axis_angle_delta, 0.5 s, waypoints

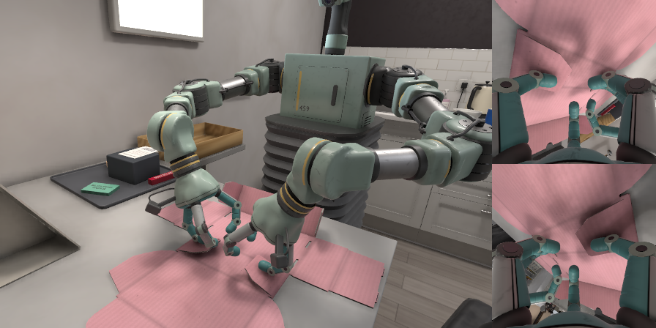R 607 44 34, -5 51 -86, -82 -52 -25, 49, tips 0 -31 133, 31 18 135, -26 15 133. L 599 113 36, 4 -51 -86, 91 -34 25, 49, tips 0 31 133, 31 -18 135, -27 -15 133. Base. Camera 978 379 381, -76 -56 -34, -61 79 5

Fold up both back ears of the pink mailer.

right position: 0.5 -4.6 3.5; rotation: -1.00 -0.10 0.01 3.7; gripper: 4.7; thumb: 0.0 0.1 0.0; index: -0.3 -0.2 -0.2; middle: 0.0 0.0 0.0
left position: -0.4 4.6 3.4; rotation: 1.00 0.03 0.01 3.6; gripper: 4.7; thumb: 0.0 0.0 0.0; index: -0.4 0.3 -0.2; middle: 0.0 0.0 0.0
base: 0.0 0.0 0.0
